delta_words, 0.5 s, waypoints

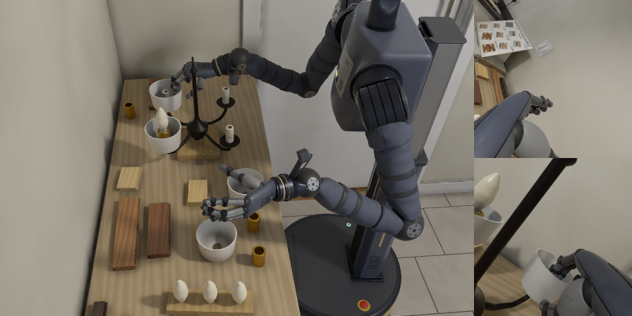R -178 905 1256, -54 84 -5, -84 -54 -9, 32, tips 15 24 124, 24 70 125, 6 70 125, -10 41 65, -22 39 59. L -44 765 707, -95 -13 27, 27 1 96, 96, tips 15 12 123, 21 -106 124, 4 -106 125, -13 -107 122, -28 -104 102. Base. Camera 1894, 0 69 72, 100 0 0

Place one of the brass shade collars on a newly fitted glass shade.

R left 3 up 47 away 1 tipaway 0t500501500i500501500m500500500r500500501l500500500 B500500500
